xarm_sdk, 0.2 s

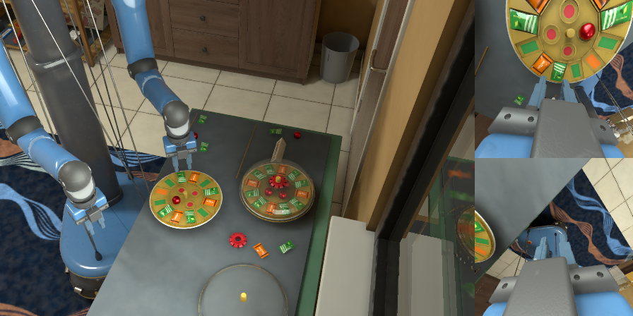R 461 -180 121, -1 0 -100, 5 -100 0, 23. L 406 147 101, 0 -1 -100, -38 -92 0, 31. Base. Camera 1272 -319 1211, -52 42 -74, 62 78 0
right.set_servo_cartesian([460.5, -180.2, 120.9, -179.9, 0.3, 2.7])
right.set_gripper_position(208)
left.set_servo_cartesian([406.1, 147.3, 100.7, 179.8, -0.2, -22.6])
left.set_gripper_position(280)
base.move(0.0, 0.0, 0.0)

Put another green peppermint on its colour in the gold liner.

right.set_servo_cartesian([460.4, -180.0, 121.0, -180.0, 0.3, 2.7])
left.set_servo_cartesian([406.4, 206.8, 127.3, 179.8, -0.1, -11.6])
left.set_gripper_position(293)
